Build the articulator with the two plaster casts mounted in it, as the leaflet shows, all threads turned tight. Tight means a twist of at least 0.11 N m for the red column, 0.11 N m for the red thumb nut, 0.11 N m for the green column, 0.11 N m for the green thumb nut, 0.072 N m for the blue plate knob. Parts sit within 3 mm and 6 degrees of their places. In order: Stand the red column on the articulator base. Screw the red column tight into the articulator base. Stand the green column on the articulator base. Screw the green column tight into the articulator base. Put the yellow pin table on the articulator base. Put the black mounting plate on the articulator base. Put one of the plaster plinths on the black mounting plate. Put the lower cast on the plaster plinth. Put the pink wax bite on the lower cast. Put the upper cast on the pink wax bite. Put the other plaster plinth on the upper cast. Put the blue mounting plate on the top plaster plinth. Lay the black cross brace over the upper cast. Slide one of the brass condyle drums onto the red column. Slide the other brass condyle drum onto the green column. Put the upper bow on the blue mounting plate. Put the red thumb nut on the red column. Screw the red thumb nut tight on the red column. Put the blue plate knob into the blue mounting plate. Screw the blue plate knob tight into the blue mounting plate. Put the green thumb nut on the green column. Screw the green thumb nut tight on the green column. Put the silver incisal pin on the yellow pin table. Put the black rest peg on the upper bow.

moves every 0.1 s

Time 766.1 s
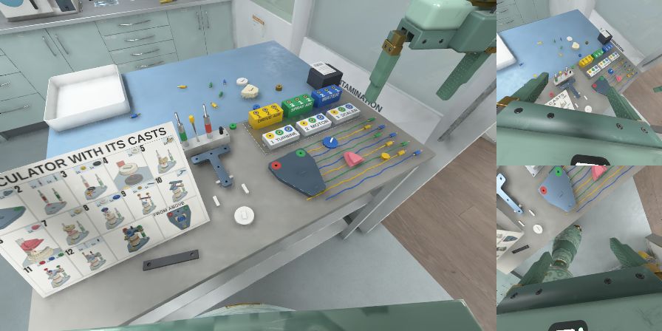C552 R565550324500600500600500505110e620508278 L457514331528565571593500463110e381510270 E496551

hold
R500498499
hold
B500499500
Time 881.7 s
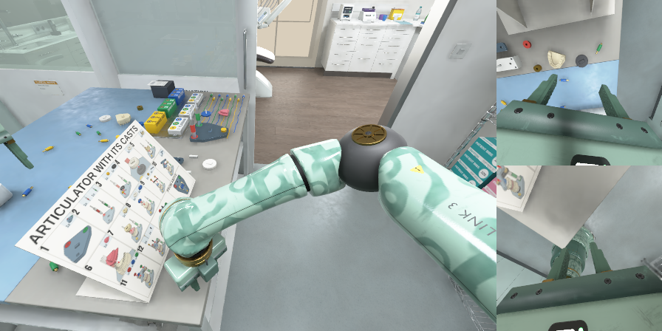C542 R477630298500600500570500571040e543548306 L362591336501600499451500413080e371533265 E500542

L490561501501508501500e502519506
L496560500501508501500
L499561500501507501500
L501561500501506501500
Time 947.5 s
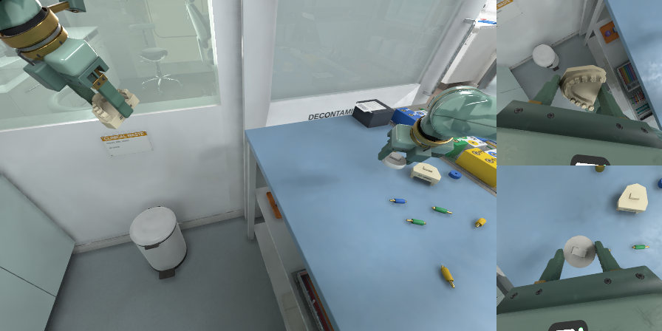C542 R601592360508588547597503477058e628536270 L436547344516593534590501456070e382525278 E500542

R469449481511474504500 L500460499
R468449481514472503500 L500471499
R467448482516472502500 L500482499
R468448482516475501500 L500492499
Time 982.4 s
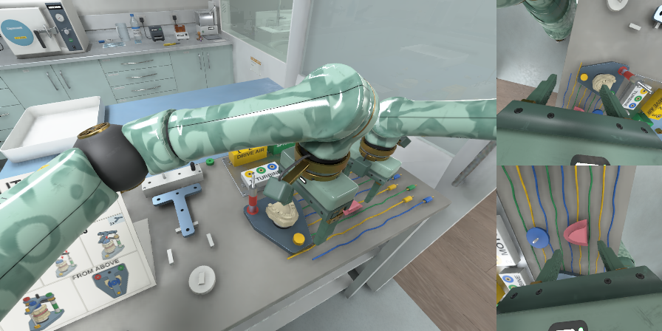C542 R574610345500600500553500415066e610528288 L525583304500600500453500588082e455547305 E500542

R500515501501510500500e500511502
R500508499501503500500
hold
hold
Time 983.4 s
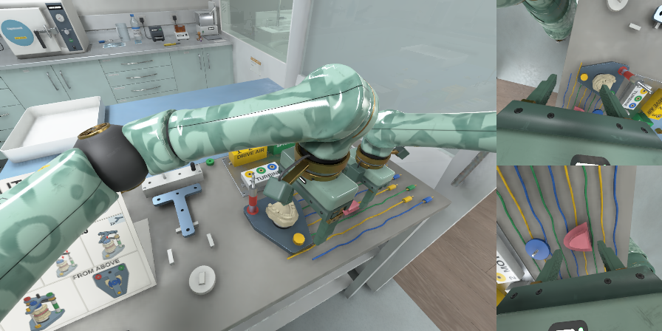C542 R574617346500600500545500411066e609533290 L525583304500600500453500588082e456547305 E500542

R501518501
R500515500
R499509500
hold
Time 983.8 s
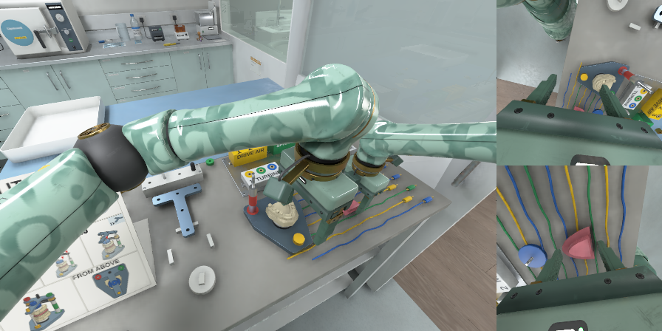C542 R574623346500600499545499411066e608537291 L525583304500600500453500588082e456547305 E500542

R500501499
R500500499500500500472
hold
R500499500
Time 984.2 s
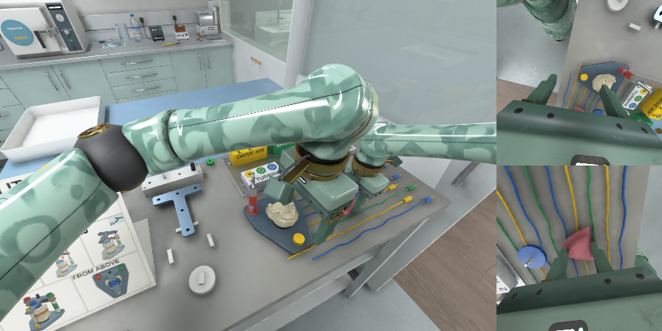C542 R574624346500600499545499411043e608537291 L525583304500600500453500588082e456547305 E500542

hold
hold
R500499499500500500493
R500499499500500500504
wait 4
R500492500500498500500 L493497503
R499482500500493500500 L485493508
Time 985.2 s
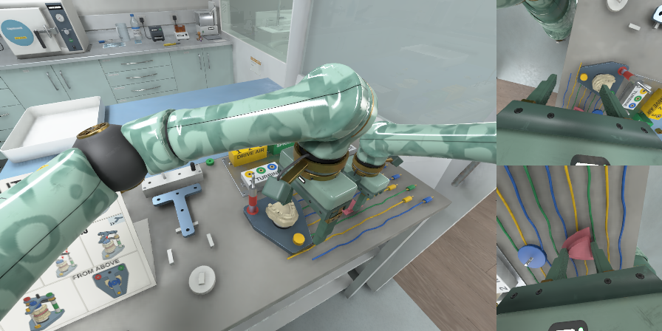C542 R574622346500600499546499411043e608536291 L524583305500600500453500588082e454547306 E500542

R495473499500479500500 L474488516
R491468497500465500500 L464485523
R485469496500457500500 L458483526
R481474495500455500500 L457481527
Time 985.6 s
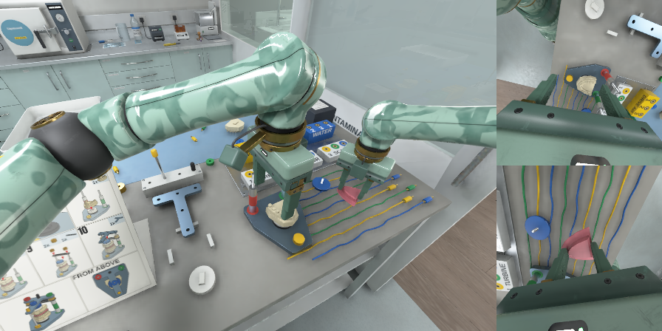C542 R571610345500600500581500442043e610532289 L509577314500600500453500589082e441543307 E500542

R478480495500453501500 L456480529500500500500e463483498
R477485494499454501500 L457481528e465483496
R476488494499454500500e492498506 L457482528e466481493
R476490494500455500500e491498506 L457482528
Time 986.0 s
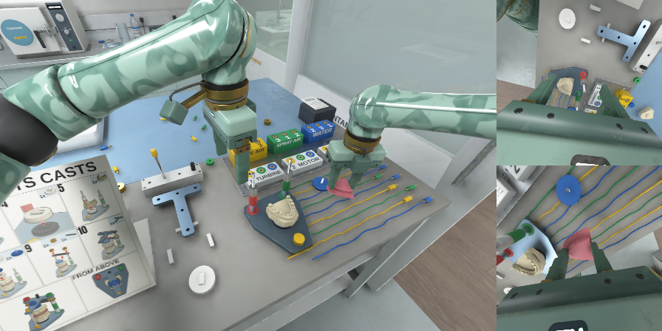C542 R561602343500600499600500509043e608531291 L490569327500600500454500589082e425536305 E500542

R475492493500454501500 L456480528e473482491
R475495493500454501500 L458481526e477482491
R475496493500454500500 L462483524e482486492
R474497493500454500500 L466486521e486487493
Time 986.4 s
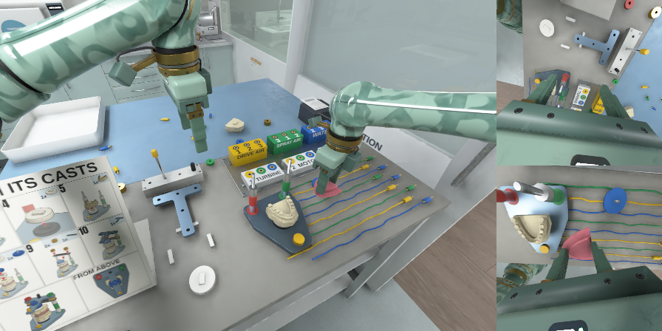C542 R550600341500600500569500572043e603533294 L472561339500600500453500588082e415529302 E500542

R473497493500454501500 L476490515e492489495
R473498493500454501500 L486493509e497495498
R471499492500454501500 L494496503
R469500492500455500500
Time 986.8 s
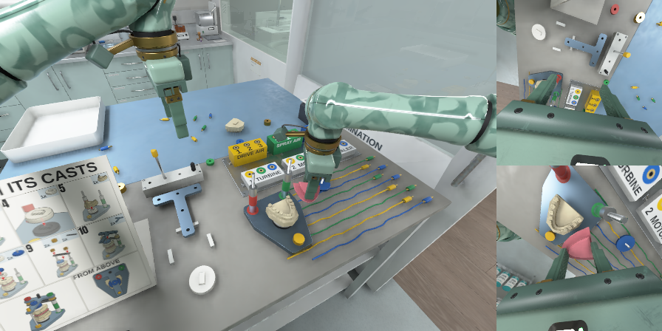C542 R537599337500600499505501600043e597537298 L465558344500600500453500588082e412526300 E500542

R469498493500459500500
R472500492500465501500
R481503494500478501500
R491506497500490501500
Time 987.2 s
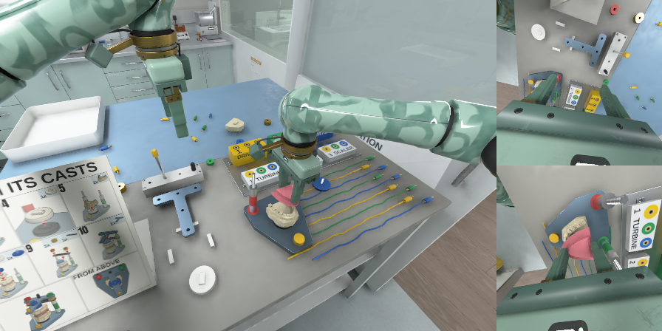C542 R526600335500600500456501590043e589541301 L465558343500600500453500588082e413526300 E500542

R497505499
R499502499500500500500
hold
hold
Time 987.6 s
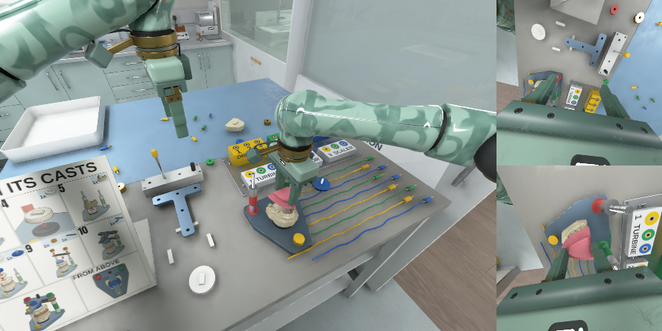C542 R525601334500600499454500589043e589542302 L465558343500600500453500588082e412526300 E500542

R501499500
hold
hold
hold
R500504499500499500500
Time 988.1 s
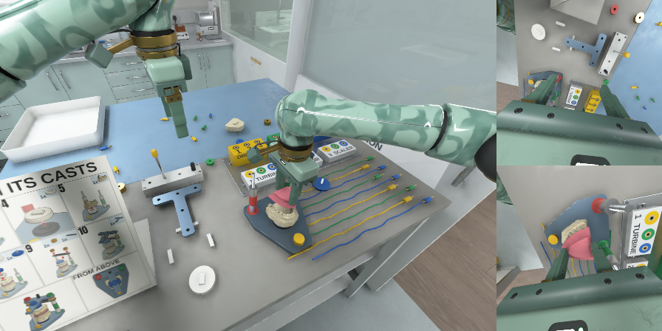C542 R525601335500600499454500589043e589542302 L465558343500600500453500588082e412526300 E500542

R500508498
R500508498
R500507499
R500508499
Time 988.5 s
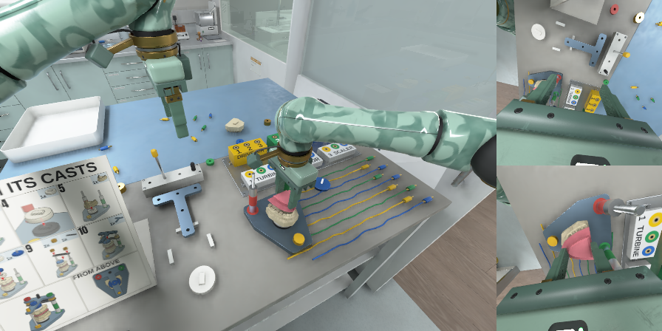C542 R525605334500600499453501588043e589544302 L465558343500600500453500588082e412526300 E500542

R500508499
R500505499
R500503500
hold
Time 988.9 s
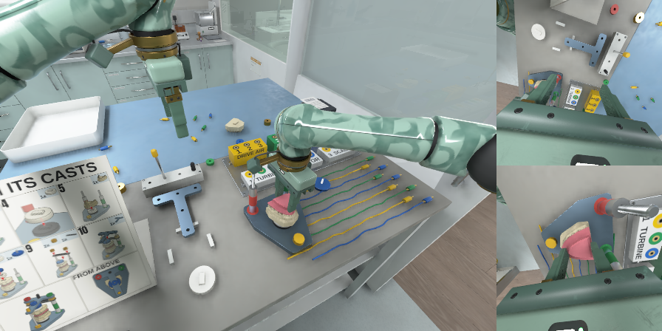C542 R525608334500600499453501588043e589546301 L465558343500600500453500588082e412526300 E500542

hold
hold
R500500499500500500513
hold
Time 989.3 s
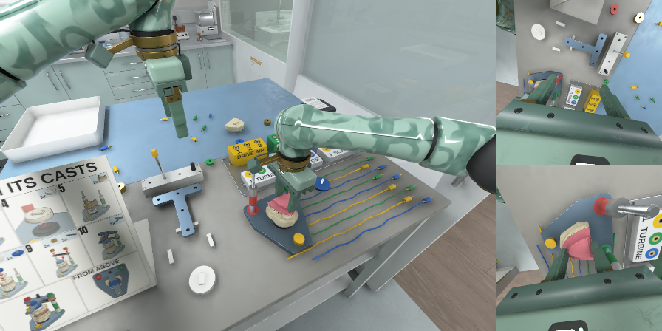C542 R525608334500600499453500588055e589546301 L465558343500600500453500588082e412526300 E500542

hold
hold
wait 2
R500490498 L500486500
R500482493 L500473500
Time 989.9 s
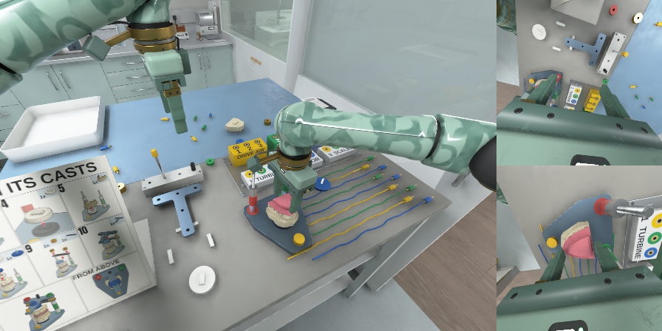C542 R525605334500600499453500588056e589545301 L465554344500600500453500588082e413525300 E500542

R501484474 L501470499
R501490453 L501474498e505477494
R501495446 L500485498e502484495
R500498450 Le499494497
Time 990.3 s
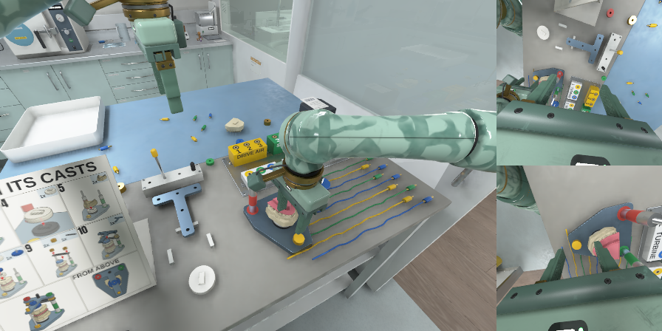C542 R525601315500600500453500588056e594540299 L465545343500600500453500588082e415515298 E500542

R500500464
R500500478 L500500500
R500500490
hold
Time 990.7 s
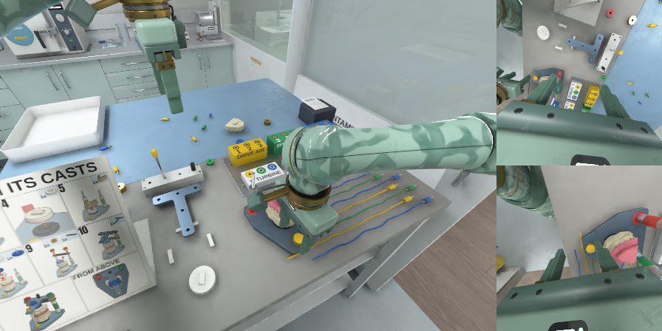C542 R525601307500600500453500588056e596539298 L465545343500600500453500588082e415515298 E500542

hold
hold
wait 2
B499499503
B499497509
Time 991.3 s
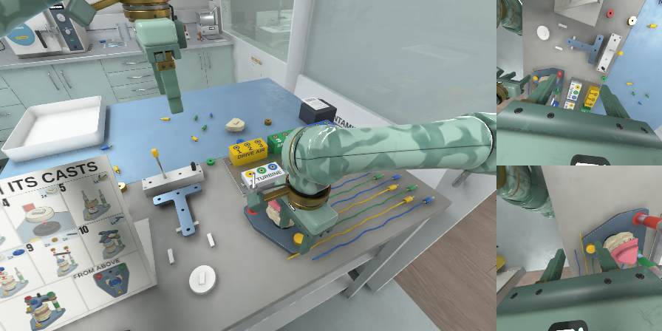C542 R525601307500600499453500588056e596539298 L465545343500600500453500588082e415515298 E500542

B498494515
B497492521
B496490527
B495488533
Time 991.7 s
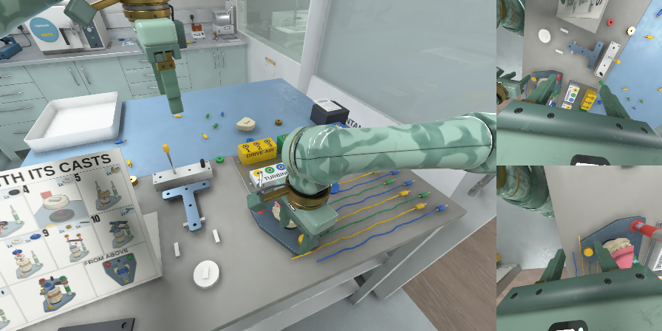C542 R525601307500600499453500588056e597539297 L465545343500600500453500588082e416515299 E500542

B494486539
B493484544
B492482550
B492481554
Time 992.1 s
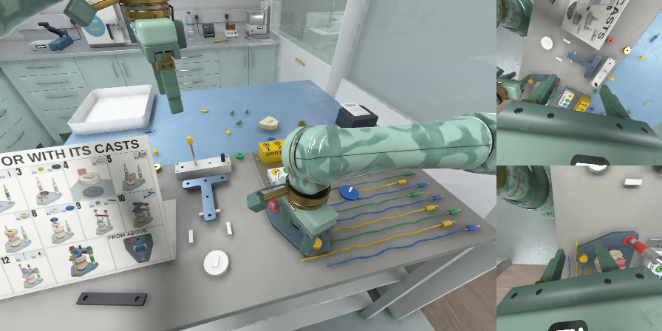C542 R525601307500600499453500588056e597539297 L465545343500600500453500588082e416515300 E500542

B492479559
B491476563
B491475566
L501499499 B490474570
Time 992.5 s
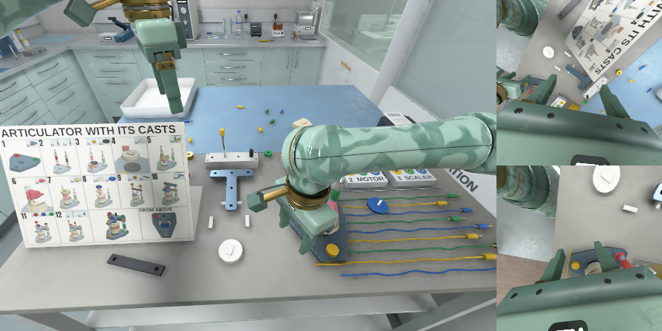C542 R525601307500600499453500588056e597539296 L465545343500600500453500588082e416515301 E500542

B490473573
B490472576
B489471579
B489471580
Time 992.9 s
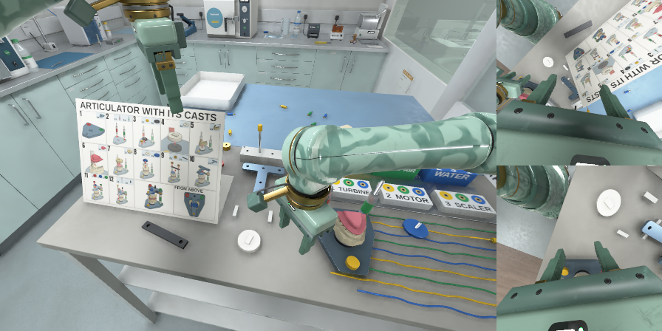C542 R525601307500600499453501588056e597539296 L465545344500600500453500588082e416515301 E500542

B489469583
B489469583
B489469584
B489469583
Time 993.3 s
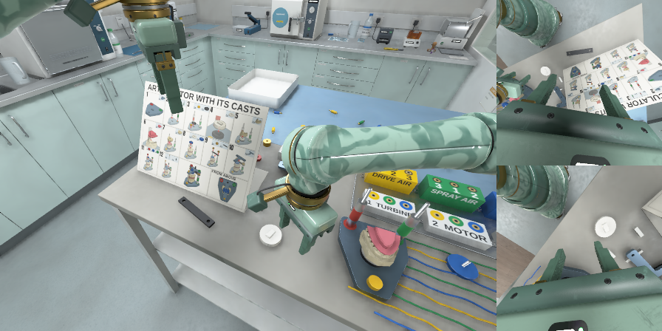C542 R525601307500600499453500588056e597539296 L465545344500600500453500588082e416515302 E500542

B489470582
B489470582
B489470580
B489471579
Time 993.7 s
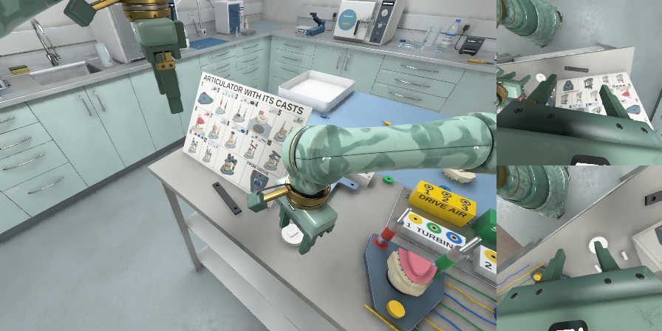C542 R525601307500600499453500588056e597539296 L465545344500600500453500588082e416515301 E500542

B489472577
B489472575
B490473572
B491475569
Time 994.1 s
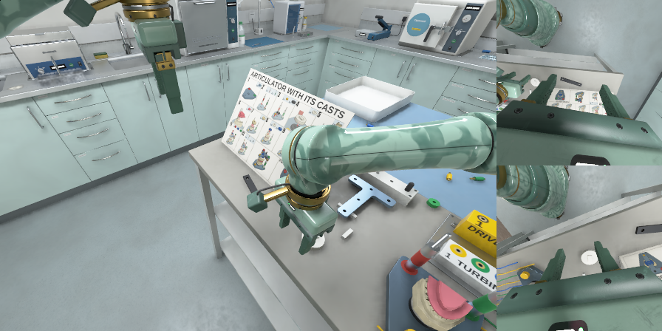C542 R525601307500600499453500588056e597539297 L465545344500600500453500588082e416515301 E500542

B491477564
B491478559
B492480555
B493482550
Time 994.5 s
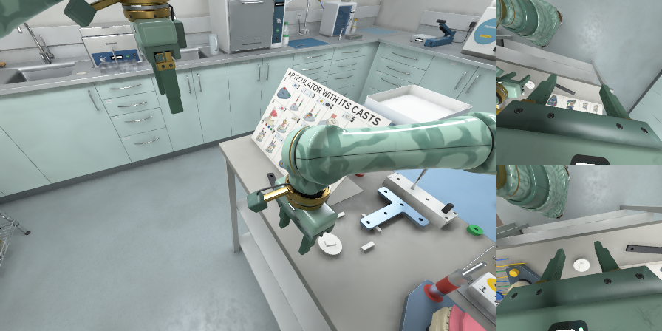C542 R525601307500600499453500588056e597539297 L465545344500600500453500588082e416515300 E500542

B493483546
B494485540
B495488534
B496490529
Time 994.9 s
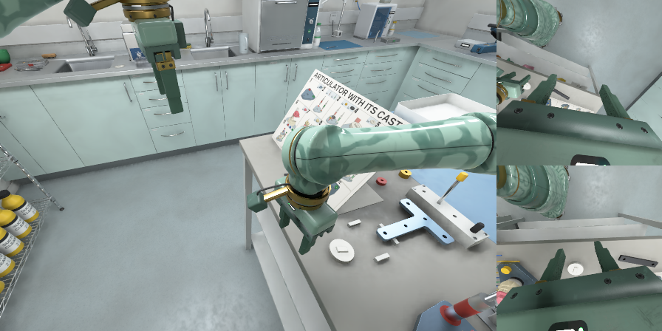C542 R525601307500600499453500588056e596539298 L465545344500600500453500588082e415515299 E500542

B497492522
B497494516
B498496511
hold
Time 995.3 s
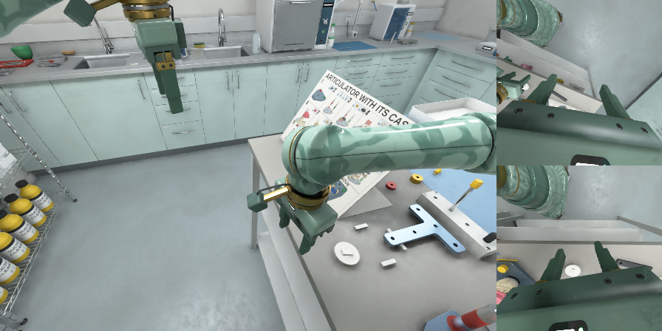C542 R525601307500600499453500588056e596539298 L465545344500600500453500588082e415515298 E500542

hold
hold
R500502500 L500502500
R500508499e499502502 L500508500e499510502
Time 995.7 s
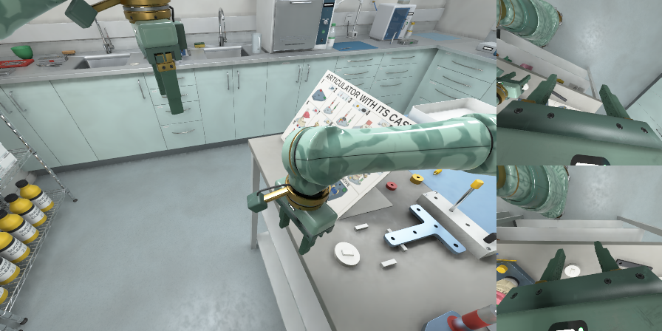C542 R525602307500600500453500588056e596539298 L465546344500600500453500588082e415515298 E500542

R500517499e499507504 L500517500e498519504
R500523501e499513505 L500524501e497524505
R500524501e499515505 L500524501e496523505
R500519499e499513505 L500519499e497518504
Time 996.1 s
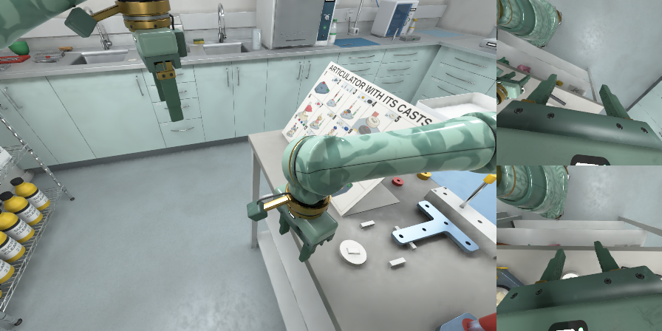C542 R525604304500600499453501588056e596536297 L465548341500600500453500588082e414517297 E500542

R500516499e499511505 L500515498e497516503
R500513499e499509505 L500513498e498515503
R500506499e500503503 L500506499e499509502
Re501498501
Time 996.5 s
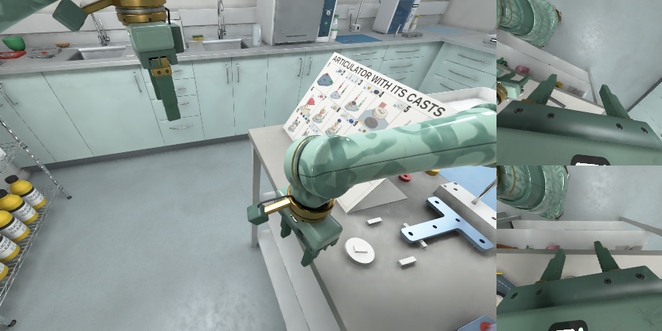C542 R525601301500600499453500588056e596532296 L465545338500600500453500588082e413516295 E500542

L500497498
hold
hold
R509500499500504500536 L500501500
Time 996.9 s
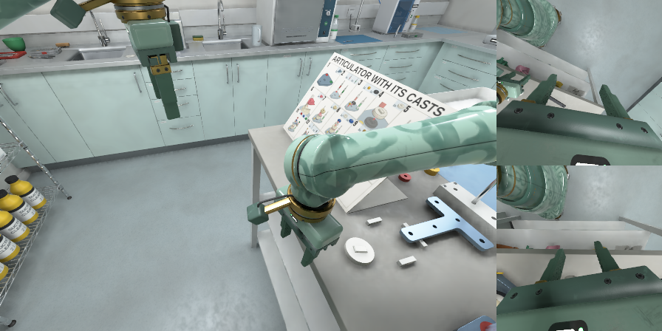C542 R525601301500600499454500589060e596532297 L465545338500600500453500588082e413515296 E500542

R520499496499508499500
R536497492499516498500
R550497490499524497500
R558496489499530497500
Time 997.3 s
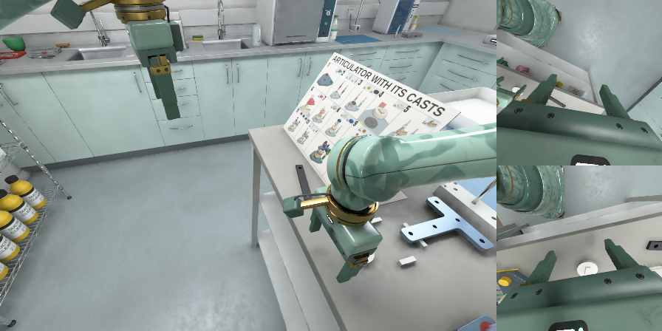C542 R543600298502600498481502598092e608529289 L465545338500600500453500588082e412516296 E500542

R561496488499533496500
R561496488499536495500
R560496488499538494500
R561496488499541493500
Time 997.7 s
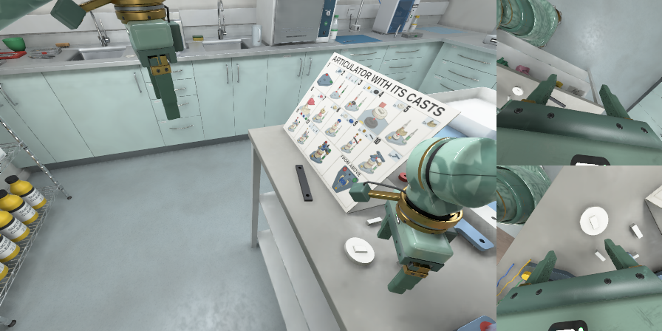C542 R569599293506600495536503593092e628529267 L465545338500600500453500588082e412516296 E500542

R562496488500542492500
R562496488501544492500
R562496488501545491500
R562496488502546490500
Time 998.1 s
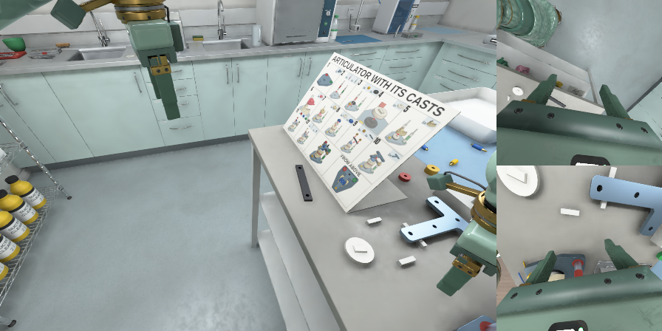C542 R597597287512599490586495550092e638537242 L465545338500600500453500588082e412516296 E500542

R562496489503546490500
R561496489504545489500
R560495489504546488500
R560495489505546488500
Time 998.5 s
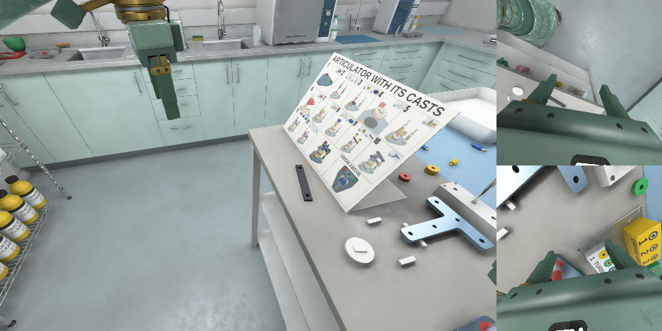C542 R623595282517597486596480483092e639547224 L465545338500600500453500588082e412516296 E500542

R562496488505546488500
R562496488506545487500
R563495488507545486500e498504487
R563495488508544486500e498505490
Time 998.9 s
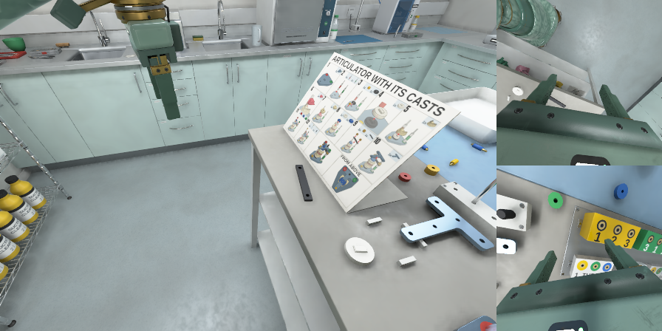C542 R650594277523595481559471425092e639549216 L465545338500600500453500588082e412516296 E500542

R562495489508543486500e499503495
R563495488508541486500e500501501
R563495489509539486500
R563494489509538486500
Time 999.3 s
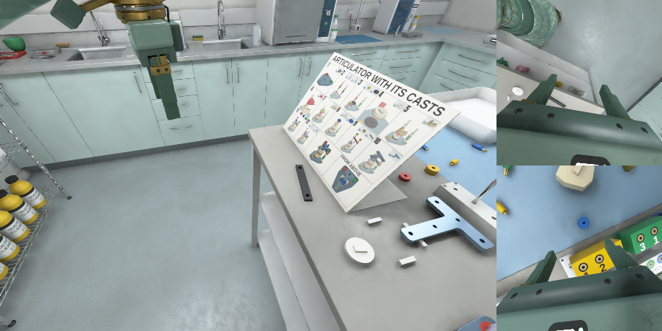C542 R677592271528593477498476403092e638550216 L465545338500600500453500588082e412516296 E500542

R562494488509535486500
R562494489509532487500
R560496489508529488500
R554500490507525489500
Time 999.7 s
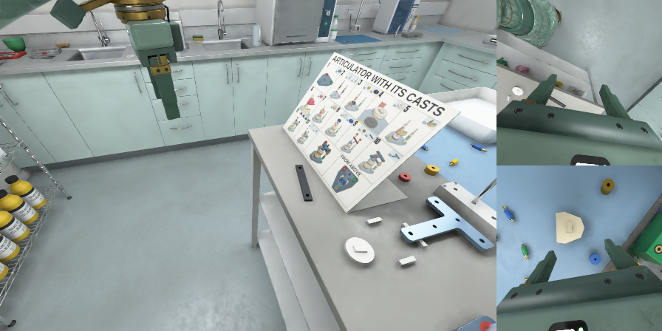C542 R703591266531591473450492414092e640545224 L465545338500600500453500588082e412516296 E500542

R544505492506519491500
R528509495504511493500
R512510498502505496500
R503506500
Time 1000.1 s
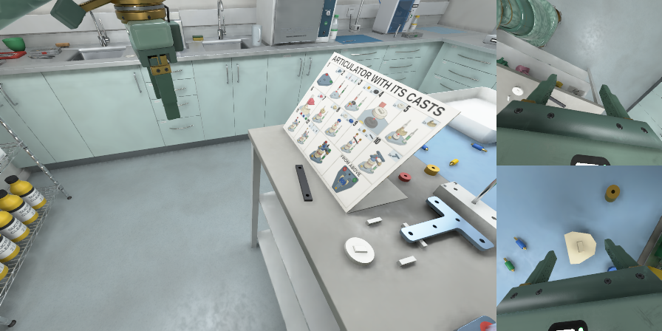C542 R713595264533590472437499422092e639542232 L465545338500600500453500588082e412516296 E500542

hold
R500500500500500499500
hold
hold
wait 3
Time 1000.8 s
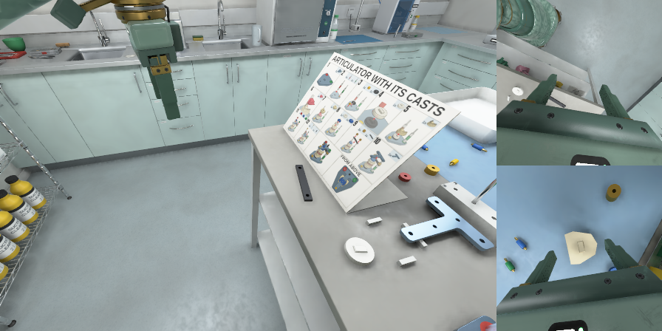C542 R713595264534590473437500422092e639542232 L465545338500600500453500588082e412516296 E500542

R500499501
hold
hold
hold
